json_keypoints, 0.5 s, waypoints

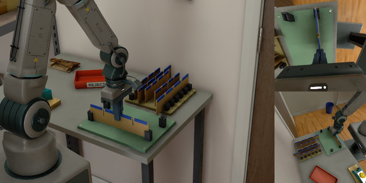R 389 -21 53, 0 -1 -100, -99 -16 0, 2. Base. Camera -489 -968 869, 62 61 -49, 68 -73 -4
{"arm": {"points": [389.7, -19.9, 173.2, 400.3, -19.3, 53.2, 378.6, -22.9, 53.3]}, "base": [0.0, 0.0, 0.000]}

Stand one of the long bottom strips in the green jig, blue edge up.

{"arm": {"points": [389.4, -19.7, 165.1, 399.3, -19.2, 45.0, 379.3, -22.5, 45.1]}, "base": [0.2, 0.0, 0.000]}
